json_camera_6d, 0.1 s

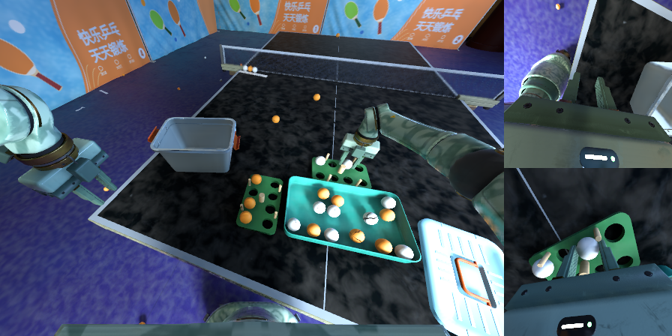R 387 -19 679, 0 64 77, 90 34 -28, 38. L -348 59 394, 0 64 77, 22 -75 63, 30. Base. Head 0 50. Camera 1299, 0 -64 -77
{"right": {"position": [0.387, -0.019, 0.679], "rotation": [0.443, -0.686, 0.577, 0.896, 0.340, -0.284], "gripper": 0.038}, "left": {"position": [-0.348, 0.059, 0.394], "rotation": [-0.975, -0.171, 0.144, 0.224, -0.746, 0.627], "gripper": 0.030}, "base": [0.000, 0.000, 0.000], "head": [0.001, 0.872]}

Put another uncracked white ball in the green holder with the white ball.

{"right": {"position": [0.386, -0.018, 0.680], "rotation": [0.442, -0.688, 0.576, 0.897, 0.335, -0.288], "gripper": 0.053}, "left": {"position": [-0.348, 0.059, 0.394], "rotation": [-0.975, -0.171, 0.143, 0.223, -0.747, 0.626], "gripper": 0.030}, "base": [0.000, 0.000, 0.000], "head": [0.000, 0.872]}
